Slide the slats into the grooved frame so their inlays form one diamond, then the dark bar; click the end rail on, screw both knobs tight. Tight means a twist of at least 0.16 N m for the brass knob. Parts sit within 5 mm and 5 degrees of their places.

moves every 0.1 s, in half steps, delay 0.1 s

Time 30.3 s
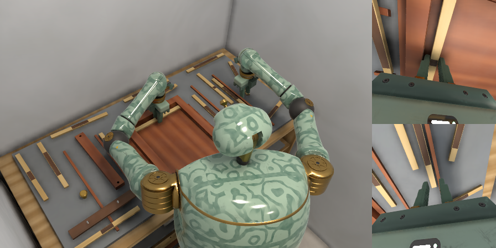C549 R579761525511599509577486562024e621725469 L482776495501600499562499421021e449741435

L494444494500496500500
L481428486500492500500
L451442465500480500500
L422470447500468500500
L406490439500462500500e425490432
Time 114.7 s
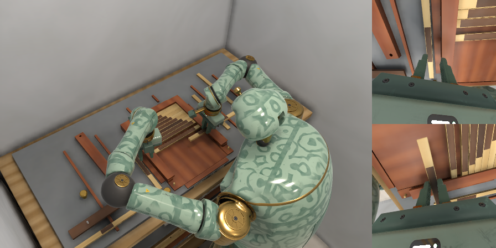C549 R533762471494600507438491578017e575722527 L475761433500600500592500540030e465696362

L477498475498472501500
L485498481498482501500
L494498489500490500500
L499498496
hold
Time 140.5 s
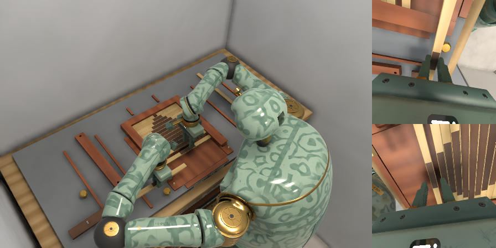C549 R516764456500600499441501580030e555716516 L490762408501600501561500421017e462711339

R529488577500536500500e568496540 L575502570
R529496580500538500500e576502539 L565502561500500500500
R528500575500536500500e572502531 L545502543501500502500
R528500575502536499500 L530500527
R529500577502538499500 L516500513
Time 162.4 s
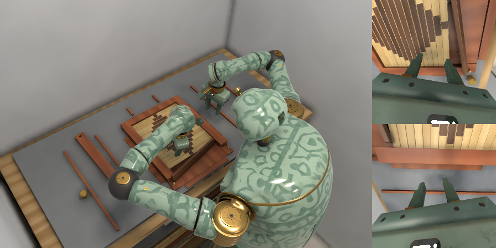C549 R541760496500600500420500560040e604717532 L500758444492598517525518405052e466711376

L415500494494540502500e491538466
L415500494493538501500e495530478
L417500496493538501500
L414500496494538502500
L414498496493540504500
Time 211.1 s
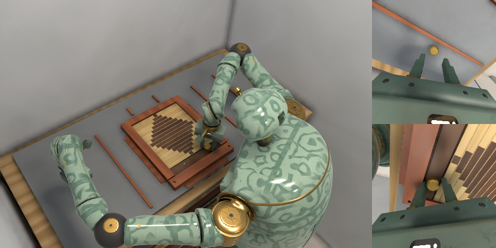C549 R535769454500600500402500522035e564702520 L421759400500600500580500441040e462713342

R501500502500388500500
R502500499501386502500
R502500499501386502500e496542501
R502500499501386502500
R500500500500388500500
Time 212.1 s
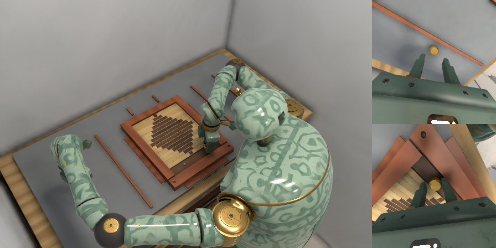C549 R535769454500600500530500404035e563723521 L421759400500600500580500441040e462713342

R500500500500386500500e498544491
R500500500500414500483
R500500500501464502500
R502500499501524502500
R502498499500576500500
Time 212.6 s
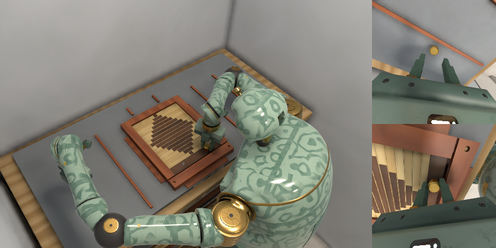C549 R535769454500600499589500454027e563732519 L421759400500600500580500441040e462713342

R502498499499604498500e502464506
R500498500500612500500
R500498500500614500500
R501498502500614500500
R501498502500614500500e503462503
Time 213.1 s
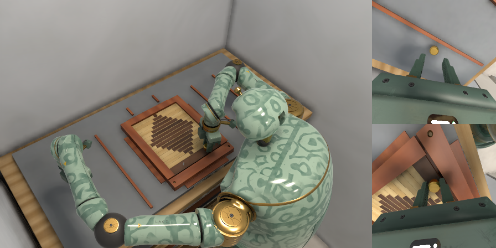C549 R535770454500600500521500402027e563722521 L421759400500600500580500441040e462713342

R500498500500614500500
R500498500500612500500
R500498500500612500500
R501498502500614500500
R501498502500614500500
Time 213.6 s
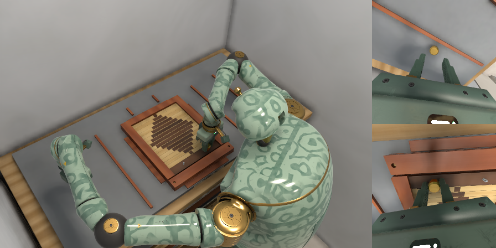C549 R535770454500600499434500425027e563711521 L421759400500600500580500441040e462713342

R501498502500612500500e503468497
R501498502500614500500
R503498503500614500500
R504498502500614500500
R504498502502612499500
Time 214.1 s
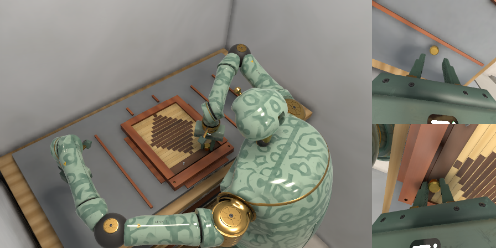C549 R535770454500600499402500520027e564702520 L421759400500600500580500441040e462713342

R506498501502612499500
R506498501499614498500
R506498501499614498500
R506498501499614498500
R507498499499612498500e502464483
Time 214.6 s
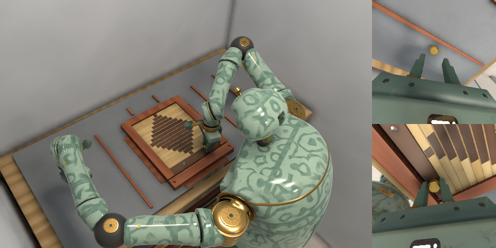C549 R534770454499600500477500597027e564691516 L421759400500600500580500441040e462713342

R507498499499612498500
R506498498499614498500
R504498499499588498500
R504498499499544498500
hold
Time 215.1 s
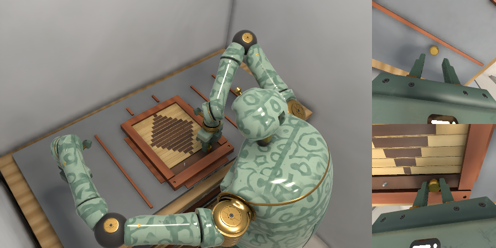C549 R535770454500600500564500577027e564681511 L421759400500600500580500441040e462713342

hold
hold
R501498502500494500510
R501498502500482500508
R502498499500446500500
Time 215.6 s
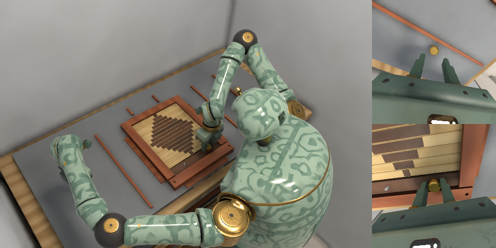C549 R535770454500600500571500570029e564681511 L421759400500600500580500441040e462713342

R502498499500410500500
R500500500500394500500
R500500500501390502500
R502500499501388502500e498544520
R503498500500388500500
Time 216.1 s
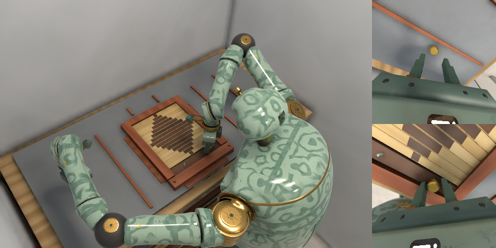C549 R535770454500600500502500600035e564688515 L421759400500600500580500441040e462713342

R501500502500390500500
R500500500500390500500
R500500500501388502500
R500500500501388502500
R502500499501390502500
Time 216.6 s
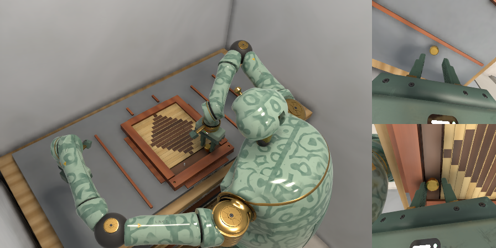C549 R535769454500600500416500554035e564699519 L421759400500600500580500441040e462713342

R502498499500390500500
R503498500500390500500e499542506
R501500502500390500500
R500500500501388502500
R500500500501388502500
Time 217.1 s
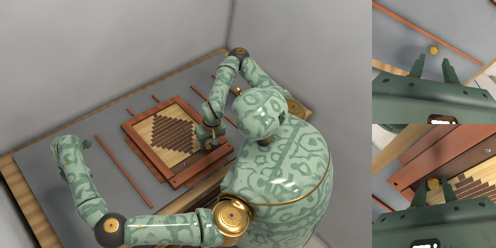C549 R535769454500600499410500456035e564709521 L421759400500600500580500441040e462713342

R502500499500390500500
R502500499500390500500
R500498500501390502500e497544500
R500498500501388502500
R502500499500388500500
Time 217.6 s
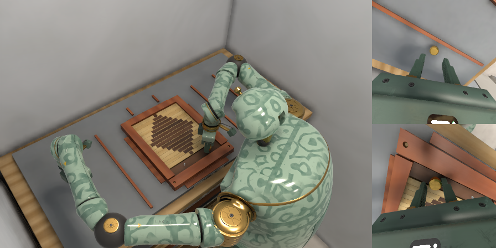C549 R535769454500600500480500402035e563719521 L421759400500600500580500441040e462713342

R503500500500398500483
R503500500500442500500
R500500500500494500500
R500500500500550500500
R500500500500590500500
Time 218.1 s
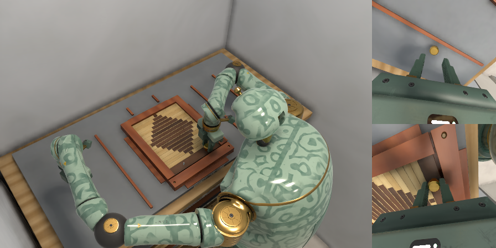C549 R535769454500600499552500415027e563725521 L421759400500600500580500441040e462713342

R500500500500608500500e503466503
R500500500500612500500
R500500500500612500500
R500500500500612500500
R501500502500612500500
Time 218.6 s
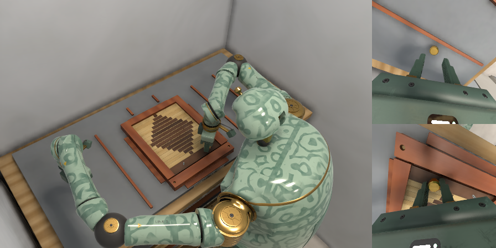C549 R535769454500600500463500407027e563716521 L421759400500600500580500441040e462713342

R501500502500610500500
R501500502500610500500e503470500
R501500502500612500500
R501500502500612500500
R503500500500610500500
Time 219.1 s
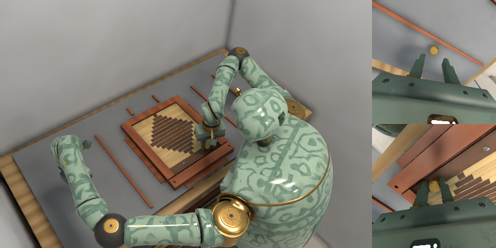C549 R535769454500600499401500483027e563706520 L421759400500600500580500441040e462713342

R503500500500610500500
R504498502500612500500
R504498502499612498500
R506498501500610497500
R506500501500610497500e499466486
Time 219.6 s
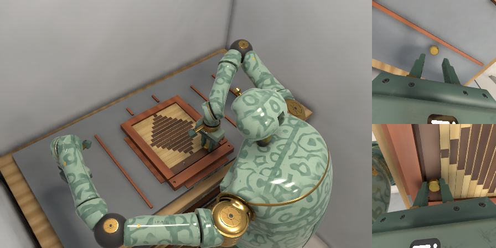C549 R535769454499600499434500575027e564696518 L421759400500600500580500441040e462713342

R504500499500612497500
R504498499499612498500
R503498500500612500500
R501498502500614500500
R501498502500606500500
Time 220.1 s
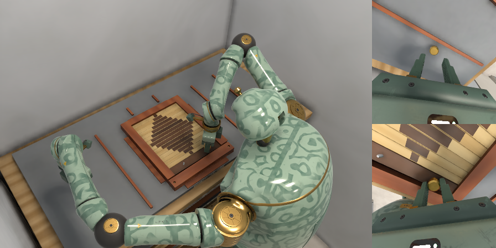C549 R535770454500600499528501596027e565686514 L421759400500600500580500441040e462713342

R501500502500570500500
hold
hold
hold
R502498499502496499500
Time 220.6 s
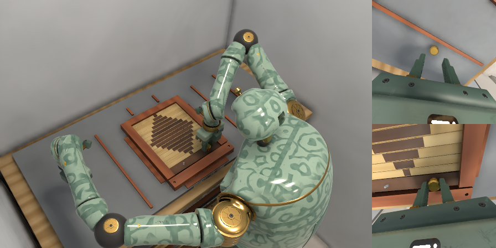C549 R535769454499600499571501571027e565680511 L421759400500600500580500441040e462713342

R502498499502490499500
R500496497500476500500
R502494496500466500500
R501492494500462500500
R501490494500460500500
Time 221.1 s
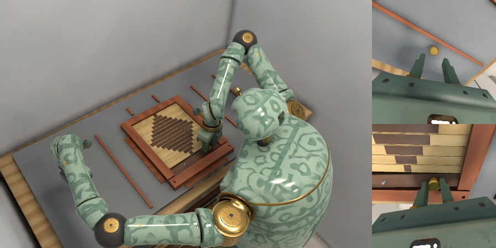C549 R535769454500600500560500580027e564681512 L421759400500600500580500441040e462713342

R501488494500460500500
R501488492501460502500e497512505
R501488492500460503500
R501488492498460501500
R501486492498462501500
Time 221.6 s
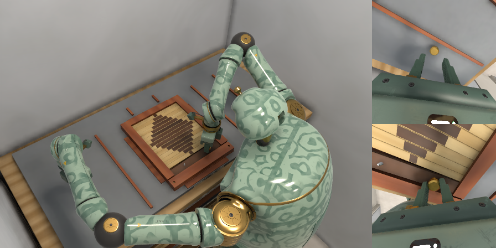C549 R535768453500600500529500596027e563685513 L421759400500600500580500441040e462713342

R500486490498462501500
R501486489498462501500
R498486488498462501500
R498486488498462501500
R497486490497462503500
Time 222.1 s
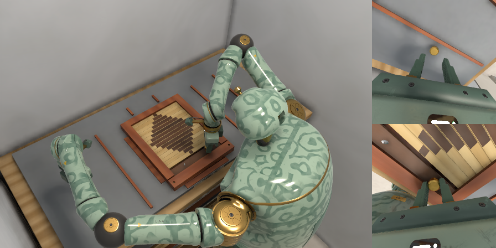C549 R535767452501600501494499600027e562687514 L421759400500600500580500441040e462713342

R497488487497462503500
R497488487497464503500
R497486487497464503500
R494486487497462503500
R496488485497462503500
